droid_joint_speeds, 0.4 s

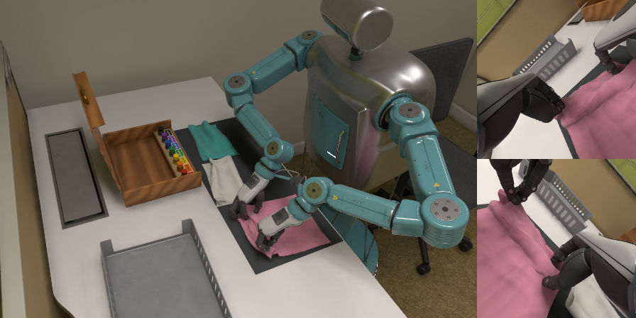R joints 86 -2 -98 92 -145 82 -86, 487 110 18, 1 3 -100, 99 14 1, 36, tips 15 16 125, 21 56 126, 4 77 126. L joints 86 68 -91 127 41 -61 69, 499 257 56, 0 -4 -100, -100 7 0, 0, tips 12 -46 121, 21 -48 124, 4 -54 125. Torso joints 198. Base. Camera 913 838 955, -35 -67 -65, -91 42 5

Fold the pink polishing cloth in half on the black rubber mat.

[0.00, 0.00, 0.00, 0.01, 0.00, 0.01, 0.00, 0.76, 0.000, 0.017, -0.002, -0.001, -0.014, -0.004, 0.000, -0.005, -0.002, 0.00, 0.00, 0.00, 0.00, 0.00, 0.00, 0.00, 1.00, 0.000, 0.000, 0.000, 0.000, 0.000, 0.000, 0.000, 0.000, 0.000, 0.000, 0.000, 0.000, 0.000]
